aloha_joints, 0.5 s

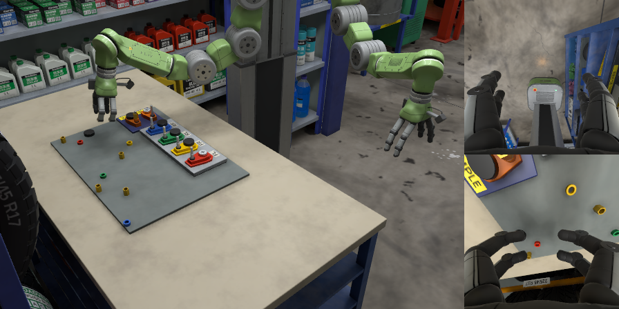R joints 103 6 46 67 131 135 36, -26 -702 97, -3 -22 -97, 99 -14 0, 47, tips 18 -31 130, 18 31 131, -18 32 130, -18 -32 131. L joints -15 31 21 60 122 146 -133, 601 57 76, 0 0 -100, 0 -100 0, 126, tips 18 74 147, 18 -74 147, -18 -74 147, -18 74 147. Torso joints 742. Base. Camera 1335 -1005 826, -72 42 -55, 51 86 -1
[-0.261, 0.539, 0.372, 1.039, 2.124, 2.544, -2.329, 1.00, 0.018, 0.074, 0.147, 0.018, -0.074, 0.147, -0.018, -0.074, 0.147, -0.018, 0.074, 0.147, 1.793, 0.110, 0.797, 1.171, 2.294, 2.348, 0.623, 0.37, 0.018, -0.031, 0.130, 0.018, 0.031, 0.131, -0.018, 0.032, 0.130, -0.018, -0.032, 0.131, 0.742, 0.000, 0.000, 0.000]

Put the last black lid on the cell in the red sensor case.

[-0.261, 0.526, 0.402, 1.013, 2.139, 2.524, -2.313, 1.00, 0.018, 0.074, 0.147, 0.018, -0.074, 0.147, -0.018, -0.074, 0.147, -0.018, 0.074, 0.147, 1.800, 0.410, 0.458, 1.002, 2.250, 2.030, 1.654, 0.37, 0.018, -0.031, 0.130, 0.018, 0.031, 0.130, -0.018, 0.032, 0.130, -0.018, -0.032, 0.131, 0.743, 0.000, 0.000, 0.000]
